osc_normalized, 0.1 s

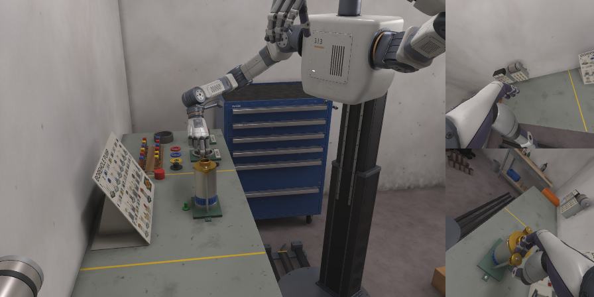R 432 -315 1007, 0 -1 -100, 43 91 -1, 26, tips 15 26 125, 24 68 125, 6 66 124, -10 40 66, -21 39 59. L 530 191 1496, 0 0 -100, -100 0 0, 96, tips 15 12 123, 21 -106 124, 4 -106 125, -13 -107 122, -28 -104 102. Base. Camera 1175 795 1589, -56 -74 -39, -80 61 -1

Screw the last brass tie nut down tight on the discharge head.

[0.000, 0.000, 0.000, 0.004, 0.007, 0.207, 0.60, -0.003, 0.015, 0.000, 0.000, -0.016, 0.000, 0.005, -0.016, 0.004, 0.000, 0.000, 0.000, 0.000, 0.000, 0.000, 0.000, 0.000, 0.000, 0.000, 0.000, 0.000, -1.00, 0.000, 0.000, 0.000, 0.000, 0.000, 0.000, 0.000, 0.000, 0.000, 0.000, 0.000, 0.000, 0.000, 0.000, 0.000, 0.000, 0.000, 0.000]
